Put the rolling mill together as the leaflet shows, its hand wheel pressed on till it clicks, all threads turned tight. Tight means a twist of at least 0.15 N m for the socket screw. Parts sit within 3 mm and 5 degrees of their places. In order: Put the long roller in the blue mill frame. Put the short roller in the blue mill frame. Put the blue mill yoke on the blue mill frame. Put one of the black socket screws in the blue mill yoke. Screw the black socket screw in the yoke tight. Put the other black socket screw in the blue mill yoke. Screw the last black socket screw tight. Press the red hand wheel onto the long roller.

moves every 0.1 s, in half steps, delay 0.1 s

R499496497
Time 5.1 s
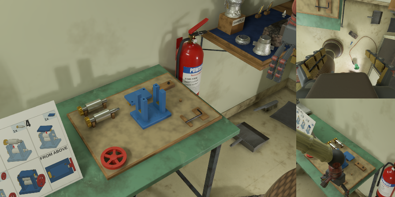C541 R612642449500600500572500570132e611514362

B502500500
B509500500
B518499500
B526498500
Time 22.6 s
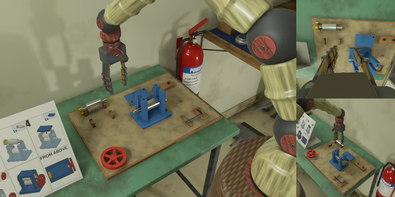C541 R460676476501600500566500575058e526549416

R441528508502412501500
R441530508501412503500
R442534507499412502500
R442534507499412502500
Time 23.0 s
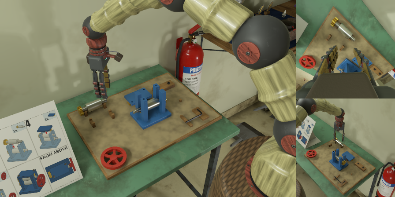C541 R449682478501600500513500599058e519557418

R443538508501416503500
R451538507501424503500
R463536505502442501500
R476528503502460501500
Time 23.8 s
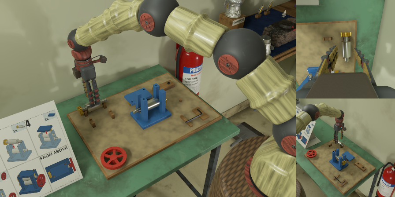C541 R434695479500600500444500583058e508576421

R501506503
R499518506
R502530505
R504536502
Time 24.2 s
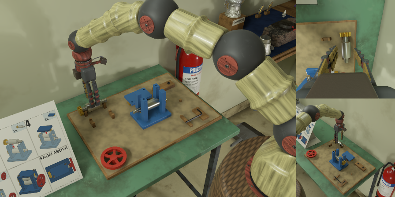C541 R433698480500600500444500583058e507578422

R505538498
R504536497
R503528499
R502518501
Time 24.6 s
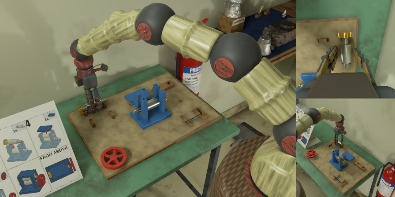C541 R434707480500600500445500583058e506583423

R503506499
R505500498
hold
R503496499500500500460
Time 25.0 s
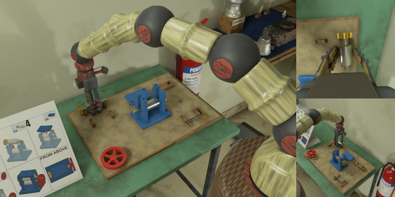C541 R434709480500600500445500583058e505585424

R503496499500500500460
R503496499500500500460
hold
hold
hold
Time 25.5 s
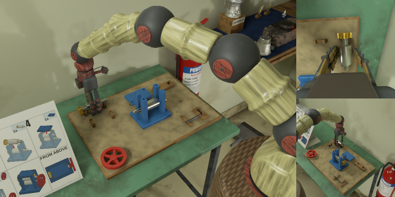C541 R434709480500600500445500583058e505585424

hold
R503496499500500500460
R503496499500500500460
R503496499500500500460
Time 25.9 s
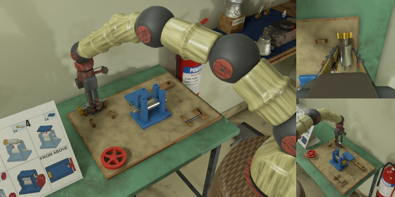C541 R434708480500600500445500583038e505585424

hold
hold
hold
hold
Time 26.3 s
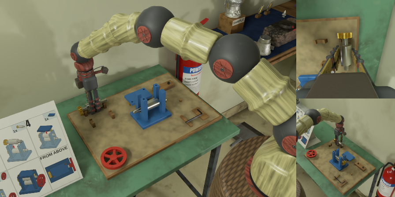C541 R434708480500600500445500583038e505585424

R503472499
R505444498502504501500
R513406501501516503500
R527380497499532502500
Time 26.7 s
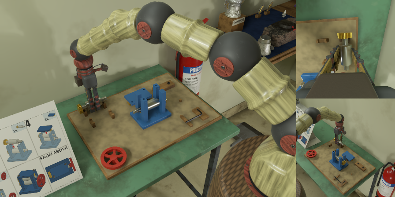C541 R434703480500600500447500585038e506582423

R539388496500548500500
R544412495500560500500
R548440492498564499500
R547450494500564500500
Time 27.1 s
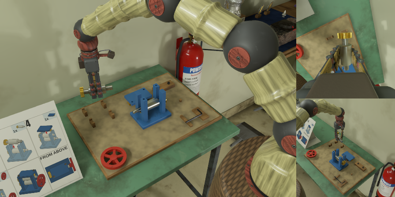C541 R442684479500600500482500598038e513565419

R546456495500562500500
R549458495500562500500
R549464493498564499500
R549468493500564500500
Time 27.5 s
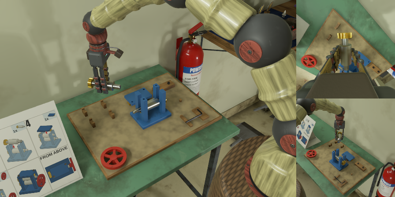C541 R452677478500600501529500596038e520555417

R549472495500562500500
R549474493500562500500
R547476494500564500500
R548478492500564500500
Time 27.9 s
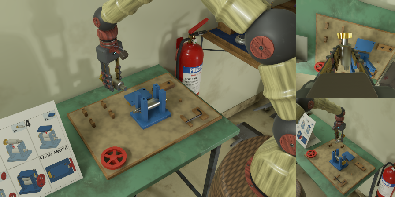C541 R462673476500600501570500572038e527547415

R548482492500562500500
R549484493499562502500
R549484495499564502500
R549484495500564500500
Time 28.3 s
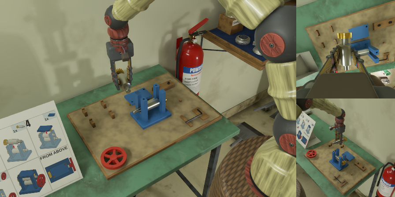C541 R472671475500600500595500531038e533542413

R548486492500562500500
R548490492500562500500
R547490494500564500500
R549492495500564500500
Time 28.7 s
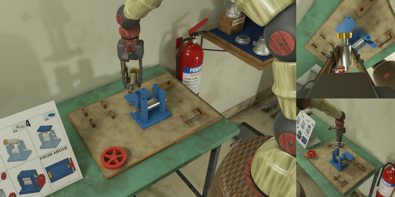C541 R482670474500600501599500484038e539538411

R549494493498562499500
R548496492498562499500
R547498494500562500500
R545502493502558501500
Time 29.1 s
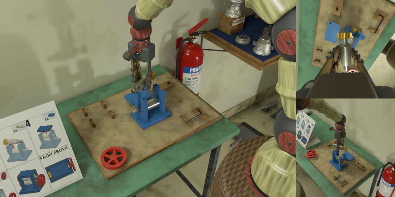C541 R493671473500600500577500436038e545534409

R539508492500548500500
R528508495500536500500
R513504498501518498500
R504496500501506498500
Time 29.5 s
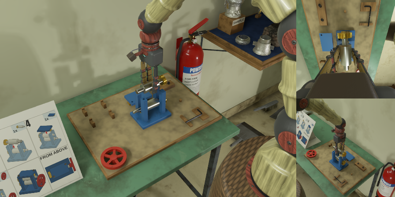C541 R498674472499600500557500418038e547534409

hold
hold
hold
hold
